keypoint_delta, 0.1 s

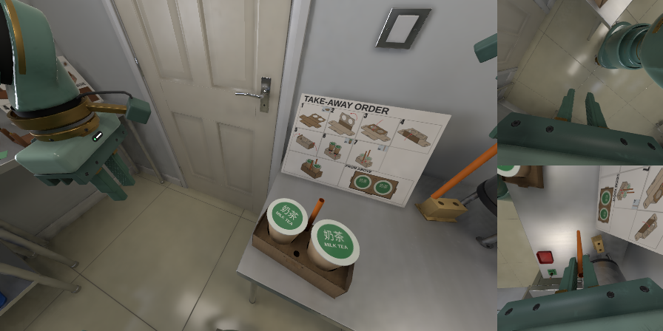R 430 153 233, 20 98 -5, 21 1 98, 11. L -224 231 185, 0 100 1, 5 1 -100, 22. Base. Camera 488, 0 69 72, 100 0 0

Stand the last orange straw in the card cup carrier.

R431500478502501509495501501 L500500500500500500500500500 B500500500
